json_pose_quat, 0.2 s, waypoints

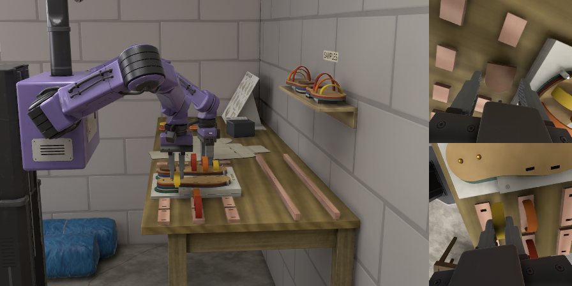R 381 -71 89, -1 0 -100, 100 -1 -1, 17. L 496 272 45, 0 0 -100, 17 -99 0, 60. Base. Camera 358 -1601 520, 9 97 -21, 100 -9 0
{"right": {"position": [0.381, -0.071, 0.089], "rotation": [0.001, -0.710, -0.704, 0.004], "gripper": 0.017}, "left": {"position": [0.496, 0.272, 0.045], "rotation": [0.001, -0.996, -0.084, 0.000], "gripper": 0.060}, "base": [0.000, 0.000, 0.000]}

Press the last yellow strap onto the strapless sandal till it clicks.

{"right": {"position": [0.434, -0.031, 0.091], "rotation": [0.000, -0.710, -0.704, 0.001], "gripper": 0.000}, "left": {"rotation": [-0.001, -0.996, -0.087, -0.001]}, "base": [-0.001, 0.000, -0.001]}
